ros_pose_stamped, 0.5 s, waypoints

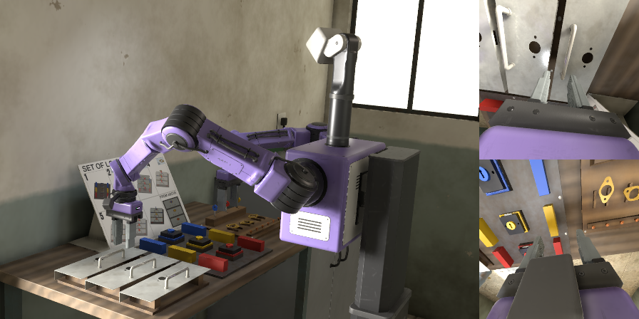R 477 -174 124, 0 1 -100, -3 -100 -1, 66. L 570 252 86, -1 0 -100, 100 -3 -1, 36. Base. Camera -502 1572 667, 47 -86 -19, -87 -48 6
right_pose: {position: {x: 0.4768, y: -0.1736, z: 0.1235}, orientation: {x: -1.000, y: 0.017, z: -0.002, w: 0.004}}
right_gripper: {position: 0.0663}
left_pose: {position: {x: 0.5702, y: 0.2515, z: 0.0861}, orientation: {x: -0.716, y: -0.698, z: 0.004, w: 0.005}}
left_gripper: {position: 0.0358}
base: {forward: 0.0000, left: 0.0000, turn_left: 0.000}

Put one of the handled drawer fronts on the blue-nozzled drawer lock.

right_pose: {position: {x: 0.4505, y: -0.3148, z: 0.1584}, orientation: {x: -1.000, y: 0.021, z: 0.001, w: 0.000}}
left_pose: {position: {x: 0.5777, y: 0.2528, z: 0.0832}, orientation: {x: -0.716, y: -0.698, z: -0.001, w: 0.000}}
